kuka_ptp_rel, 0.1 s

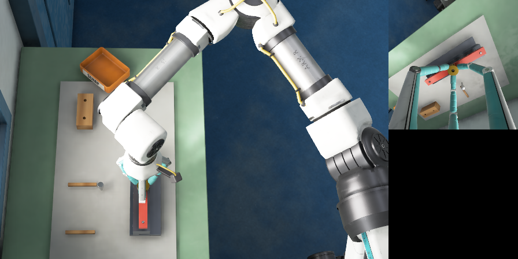R joints -49 115 49 108 -79 78 -163, 471 -311 95, 0 0 -100, 94 33 0, 24, tips 0 -19 199, 16 9 199, -16 9 198. Torso joints 281. Base. Camera 540 180 1544, -13 -39 -91, -98 18 7

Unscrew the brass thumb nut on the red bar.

PTP_REL {A1 0.03, A2 0.02, A3 -0.06, A4 -0.04, A5 0.07, A6 -0.02, A7 0.67}
GRIP(9.5)
SET_thumb({thumb_x 0.0, thumb_y -6.5, thumb_z 2.5})
SET_index({index_x 9.1, index_y 6.8, index_z 3.5})
SET_middle({middle_x -8.5, middle_y 4.0, middle_z 3.5})
